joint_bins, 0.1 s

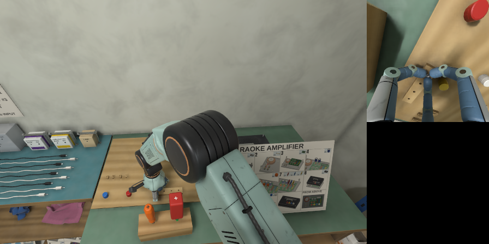R joints -34 51 89 -6 36 35, 444 319 19, 0 -1 -100, 100 8 0, 9, tips 0 -12 133, 11 6 133, -11 6 133. Torso joints 301. Base. Camera 55 209 762, 75 -1 -66, -2 -100 0

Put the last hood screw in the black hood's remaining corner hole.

128 128 128 128 128 128 1 128 130 128 126 127 128 130 127 128 128 128 128 128
